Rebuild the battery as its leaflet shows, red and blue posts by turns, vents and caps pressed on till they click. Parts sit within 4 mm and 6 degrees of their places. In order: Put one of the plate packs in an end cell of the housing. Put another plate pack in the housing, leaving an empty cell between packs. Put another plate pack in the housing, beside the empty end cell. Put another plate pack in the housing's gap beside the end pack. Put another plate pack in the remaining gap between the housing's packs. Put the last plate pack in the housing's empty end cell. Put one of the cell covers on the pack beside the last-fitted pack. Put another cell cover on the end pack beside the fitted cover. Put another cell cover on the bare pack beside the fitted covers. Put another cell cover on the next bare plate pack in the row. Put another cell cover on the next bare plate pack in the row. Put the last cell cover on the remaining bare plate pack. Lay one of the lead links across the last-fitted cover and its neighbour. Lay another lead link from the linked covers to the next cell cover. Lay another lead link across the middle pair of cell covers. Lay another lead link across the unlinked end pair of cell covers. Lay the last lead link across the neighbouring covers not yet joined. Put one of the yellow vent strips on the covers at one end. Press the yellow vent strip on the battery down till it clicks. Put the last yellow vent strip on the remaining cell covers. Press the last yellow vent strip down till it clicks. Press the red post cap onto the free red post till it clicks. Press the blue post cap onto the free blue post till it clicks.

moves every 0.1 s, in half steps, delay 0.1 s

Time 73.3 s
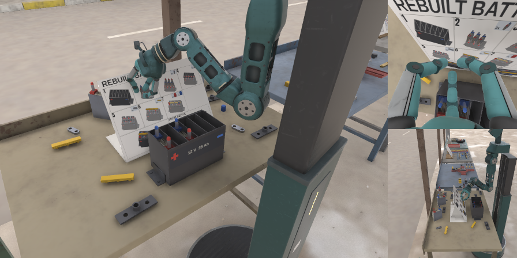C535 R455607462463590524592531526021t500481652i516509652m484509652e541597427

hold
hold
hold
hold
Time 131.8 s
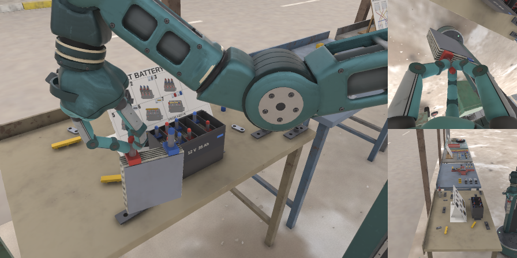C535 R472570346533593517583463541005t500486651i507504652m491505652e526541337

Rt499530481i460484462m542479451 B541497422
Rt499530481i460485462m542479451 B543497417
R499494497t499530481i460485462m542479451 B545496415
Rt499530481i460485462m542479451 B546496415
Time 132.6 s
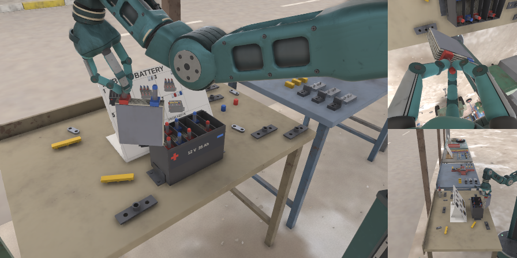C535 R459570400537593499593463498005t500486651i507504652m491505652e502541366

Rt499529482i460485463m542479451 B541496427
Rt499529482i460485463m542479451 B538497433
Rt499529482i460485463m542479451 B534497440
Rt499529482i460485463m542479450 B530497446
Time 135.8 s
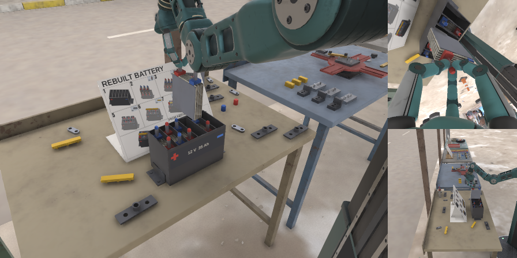C535 R490577450524593473561464430005t500486651i507504652m491505652e508551400

R518514477t499529482i460486463m542479450
R510508484497502497500t499529483i460486464m542479449
R503506492t499529482i461487464m542479449
R501504497t499529482i461487464m542479450
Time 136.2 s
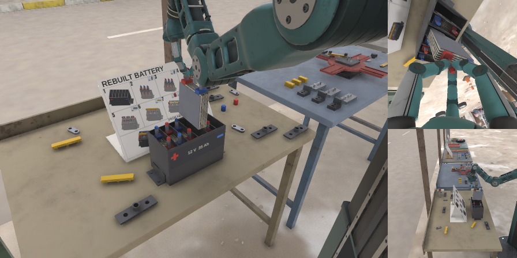C535 R495582446523593471557464426005t500485651i507504652m491505652e511558397

R500502500t499529482i461487464m542479450
R501502497t499529482i461487464m542479450
R501500497t499529482i460487464m542479450
Rt499529482i460487464m542479450
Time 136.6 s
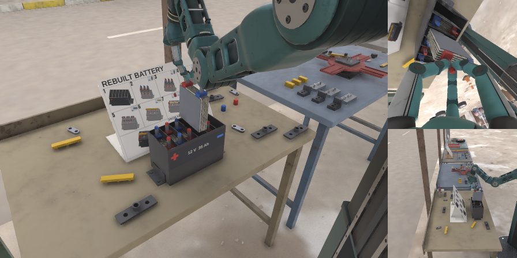C535 R495585446523593471557463427005t500485651i507504652m491505652e511559397

R499492498498500501500t499529482i461487464m542479450
Rt499529482i461487464m542479450
Rt499529482i460487464m542479450
Rt499529482i460487464m542479450
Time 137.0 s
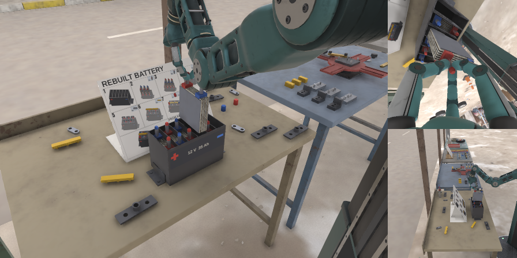C535 R495585446522593471557463427005t500485651i507504652m491505652e512559396

R501496497t499529483i461487465m542479450
R499502498t499529482i461487464m542479450
R500504500t499529482i461487464m542479450
R500504500499498498500t499529483i461487465m542479450
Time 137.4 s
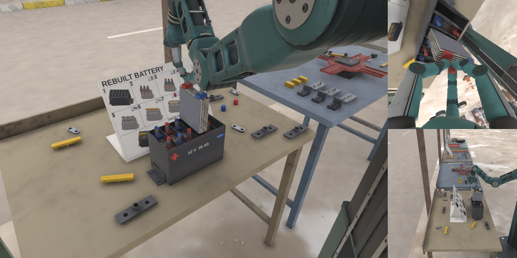C535 R495586446522593471557463427005t500485651i507504652m491505652e512560396

R500504500t499529483i461487465m542479450
R500510500t499529483i461487465m542479450
R499512498t499529483i461487465m542479450
R500514496t499529483i461487465m542479450
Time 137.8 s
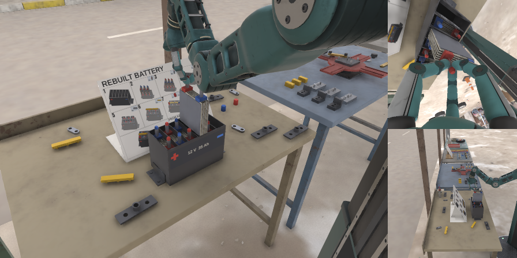C535 R495589447523593472558464427005t500485651i507504652m492505652e512560396

R501508497t499529483i460487465m542479451
R501500497t499529482i461487465m542479450
Rt499529483i461487465m542479450
Rt499529483i461487465m542479450
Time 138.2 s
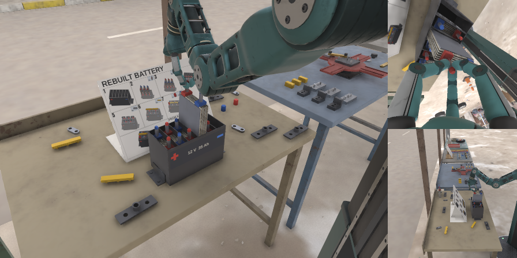C535 R494592446523593471558463427005t500485651i507504652m491505652e512562395

Rt499529483i461488465m542479450
R501498497t499529482i461488465m542479450
R500514500t499528482i461488465m542479450
R498532501t499528483i461488465m542479450
R496548502t499528483i461488465m542479450
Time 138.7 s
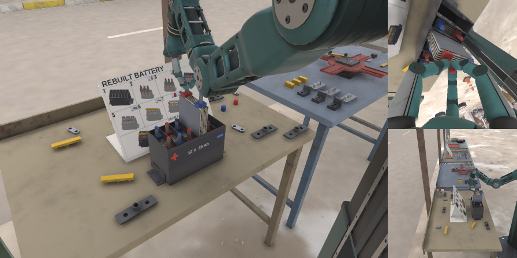C535 R494594447523593471558464427005t500485651i507504652m491505652e512563394

R495558502t499528483i461488465m542479450
R495562502t499528483i461488465m542479449
R496562502t499528483i461488465m542479449
R498562501t499528483i461488466m542479449
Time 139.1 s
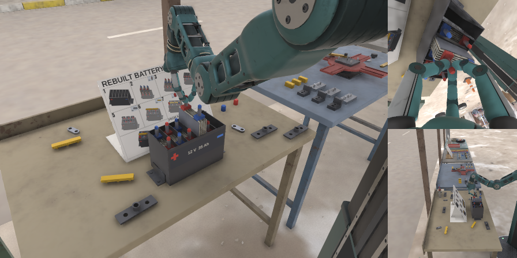C535 R493608447523593471557463427005t500485651i507504652m492505652e513566392

R499558498t499528483i461488466m542479450
R499546498t499528483i461488466m542479450
R500532500t499528483i461488466m542479450
R500516500t499528483i461488466m542479450
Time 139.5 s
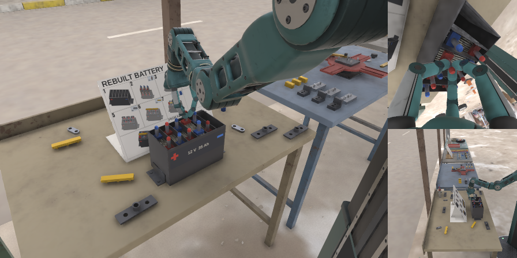C535 R493622447523593471557463427005t500485651i507504652m492505652e513568390

R502506499t499528483i461488466m542479450
R501498497t499528483i461488466m542479449
Rt499528483i461488466m542479450
Rt499528483i461488466m542479450
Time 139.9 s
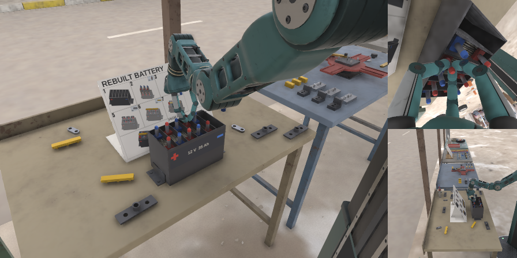C535 R493625448523593471558463427005t500485651i507504652m492505652e513568390

Rt499528483i461488466m542480450
R501502497500500500500t499517492i475492484m529487477
Rt500502499i497499499m503498498
Rt500499500i501500500m499500500
Rt500499500i501501500m499501500
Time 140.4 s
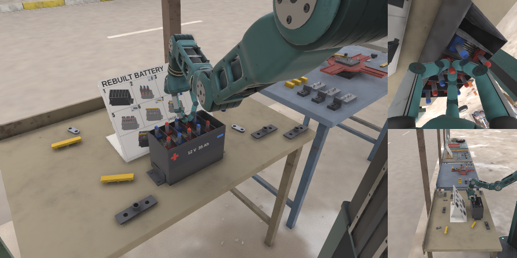C535 R493625448522593472558464427006t500485652i507504653m491505652e514569389

Rt500498499i501501499m499501499
Ri502501499m499501499
Rt500498499m498501499
Rt500498500
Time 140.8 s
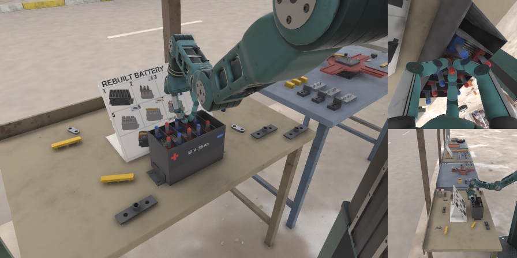C535 R493625448523593471558464427011t500482651i509505652m489506652e514569389

R499494498
R500482500
R499464498
R498444496500498500500t500501500
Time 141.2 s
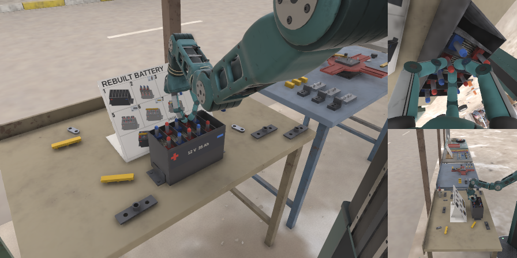C535 R493624447523593471558463427015t500480651i511506652m487507651e513569389

R484442483502486499500i501501500
R457456458506464499500t500501501i504502501m498501501
R438474436509448496500t500501501i505503500m497502501
R432482427509444496500t500502501
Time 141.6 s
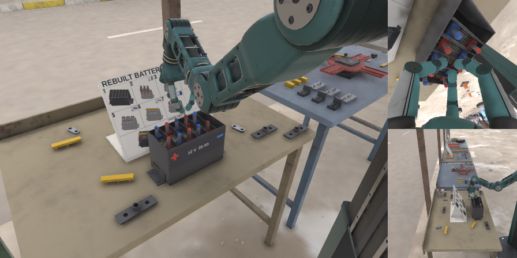C535 R489613444526594477567465434015t500481651i512507652m487507651e511570387

R431484426510442498500
R433486429509442500500t500501500
R434488431510442502500
R436486430510442502500
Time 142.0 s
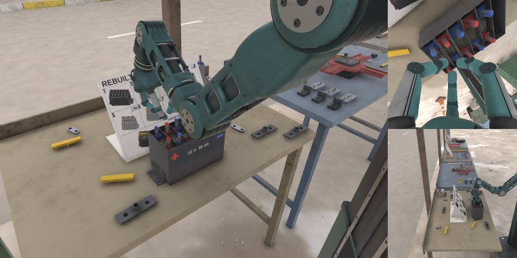C535 R475609429533594498588469465019t500482652i516509652m484509652e505578375

R436486430508442503500
R436486430509444505500
R436488430507444506500
R436486432508442507500
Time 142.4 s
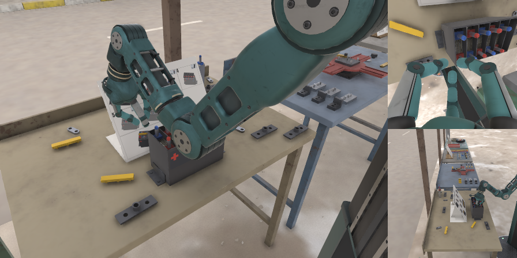C535 R460606414527594519596472503019t500482652i516509652m484509652e501582364

R436486432506442508500
R439484433506442508500
R443486436504446509500
R448486442503450507500
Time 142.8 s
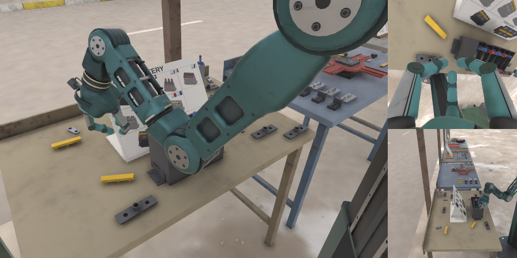C535 R446603400510594533587476543019t500482652i516509652m484509652e499584357

R456486452501456506500
R468488464500466504500
R481492478499480503500
R491496491499492503500
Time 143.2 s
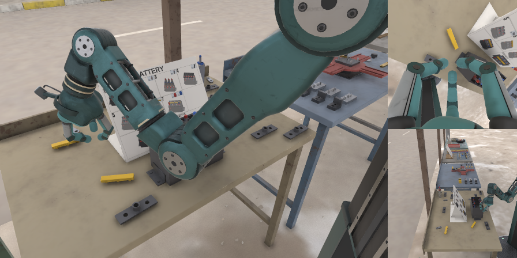C535 R436600389494593536570478568019t500482652i516509652m484509652e496583354

hold
R500500500500500500500
hold
B498500497
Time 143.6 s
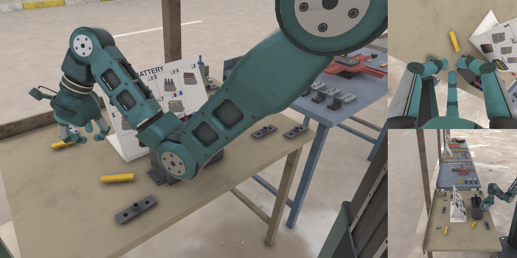C535 R435599388492593535568479571019t500482652i516509652m484509652e496583354

B490500488
B479501473
R509498500 B468502452
B459503435
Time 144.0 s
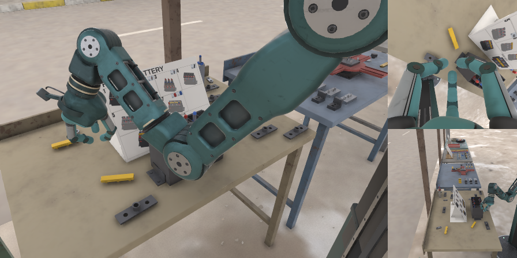C535 R441600390494593535570479568019t500482652i516509652m484509652e500583354

R513496503 B451504425
B446505419
R502498499 B443506416
B443507417
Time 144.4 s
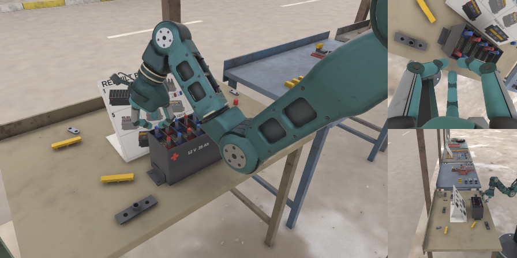C535 R479600405500593536582479553019t500482652i516509652m484509652e526583357

B445506422
B449506432
B455505442
B464504455
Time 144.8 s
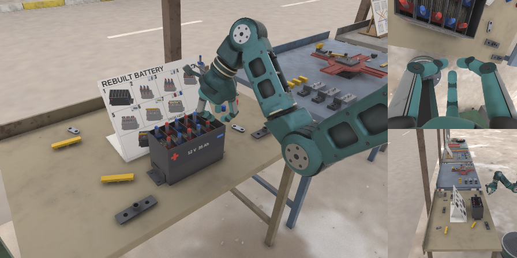C535 R520599413508593535592479534019t500482652i516509652m484509652e556583356

R493502499 B475503471
B486503486
R489504502 B498503494
B511503489
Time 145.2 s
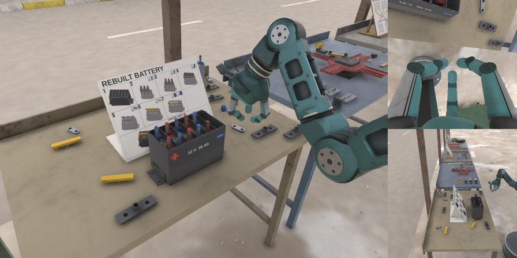C535 R536599412511593535594480526019t500482652i516509652m484509652e570583352

B524502474
R497504508 B535501454
B544500439
B553498429
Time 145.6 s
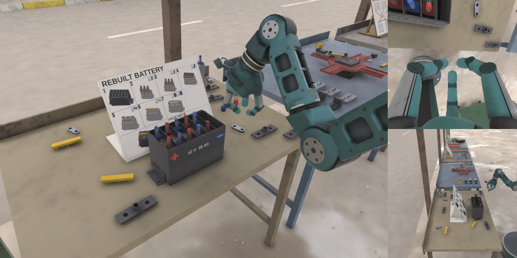C535 R536599424513593534596479520019t500482652i516509652m484509652e567583360

R501502505 B559497421
B564496416
B566495414
B566495415
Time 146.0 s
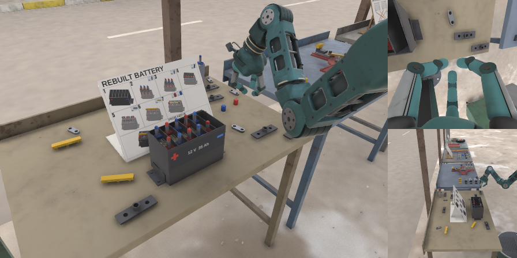C535 R547599456520593530598479500019t500482652i516509652m484509652e564583385

B563495420
B558495426
B552495434
B543496447
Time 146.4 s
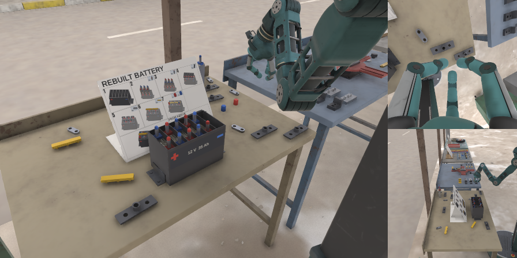C535 R566600486526593525595479479019t500482652i516509652m484509652e567583412

B532497462
B520498476
R498496492 B510498491
R496496492 B508498504
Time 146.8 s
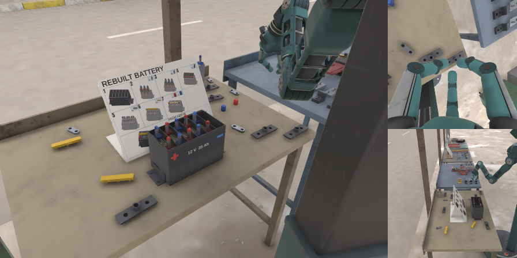C535 R577600498528593522593479469019t500482652i516509652m484509652e572583427

B516498514
B529499522
B541499531
B550500538
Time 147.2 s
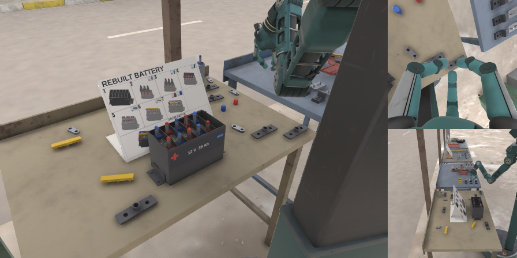C535 R570599504527593524594480472019t500482652i516509652m484509652e568583434

R495506512 B557501543
B562501547
B565502548
B565502550
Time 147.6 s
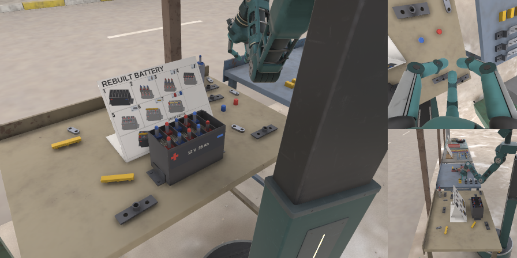C535 R548600529525593526596479483019t500482652i516509652m484509652e555583456

B563502547
B558502543
B551502540
B542502533
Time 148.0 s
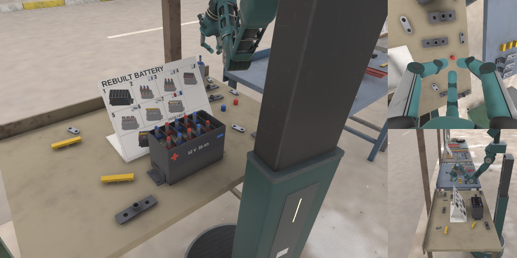C535 R520600551522593529598479495019t500482652i516509652m484509652e536583480

B532501525
B520501515
R506496494
hold
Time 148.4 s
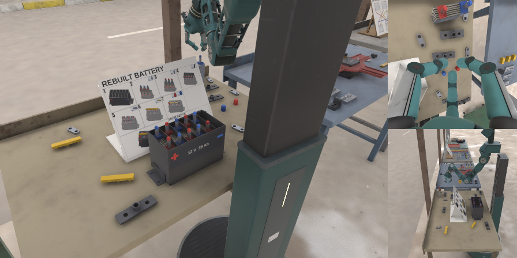C535 R506600559520593530598479501019t500482652i516509652m484509652e525583491

hold
hold
hold
hold
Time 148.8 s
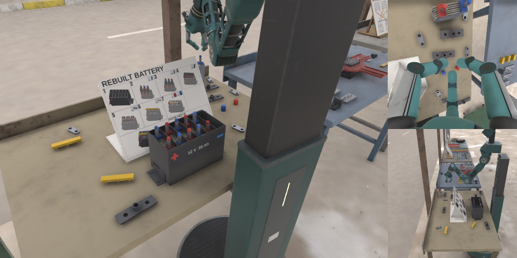C535 R507599558519593530598479501019t500482652i516509652m484509652e525583491

hold
hold
R501498498
hold
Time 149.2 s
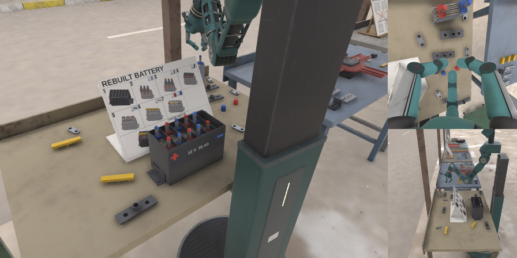C535 R507600558520593530598479501019t500482652i516509652m484509652e525583491

R499502502t500496500i503502500m497502500 B500500500
R497508509500496500500
R491514520502488501500
R486518531502478501500
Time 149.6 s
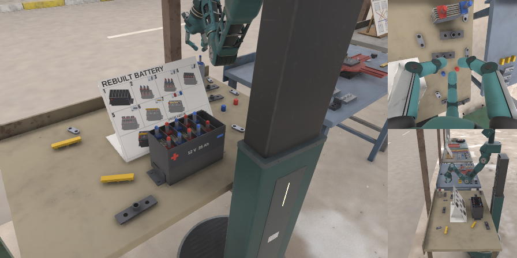C535 R506601560519593531598479503025t500479652i518510652m482510652e525583491

R482524543500468500500
R481528553500458500500
R479530558499452502500
R478528560497450501500
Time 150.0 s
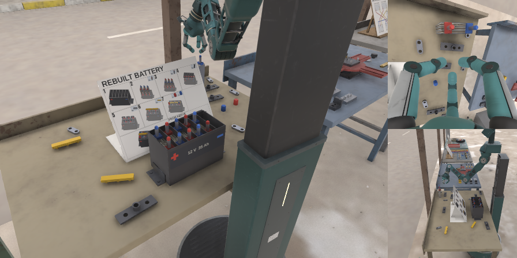C535 R502606569510593535594479529026t500478652i519511652m481511652e525580496

R479528558500450500500
R480526554500454500500
R481522546500460500500
R485514535502468501500
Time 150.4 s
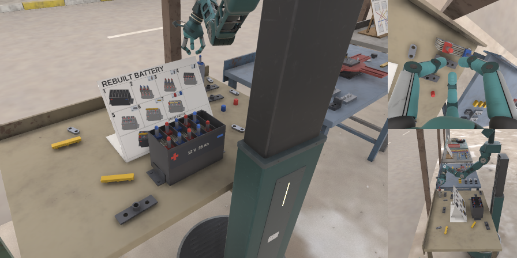C535 R497612582498594535578480559026t500478652i519511652m481511652e524570507

R490512522502478501500
R496506511500488500500
hold
hold
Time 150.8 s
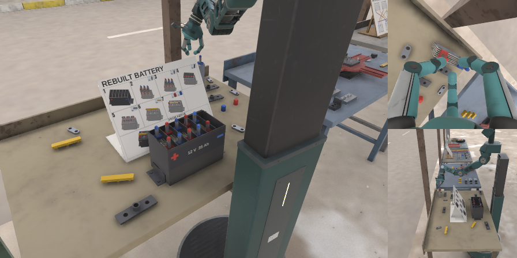C535 R495614586493594535569479570026t500478652i519511652m481511652e524562513

hold
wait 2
R501502504
hold
hold
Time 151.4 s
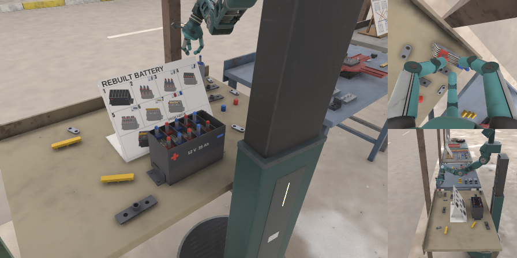C535 R496614586493594535569480570026t500478652i519511652m481511652e524562514

hold
R499520497500502500500
R499540496500506500500
R499550496
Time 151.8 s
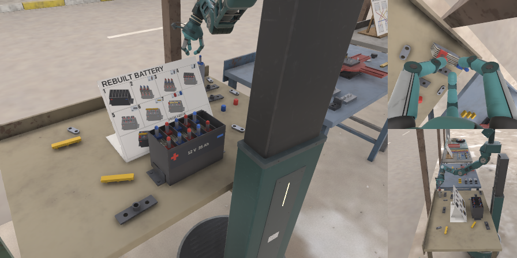C535 R496616586493594535569479569026t500478652i519511652m481511652e524562514

R498546499
R498536499500502500500
R500522500
R500510500
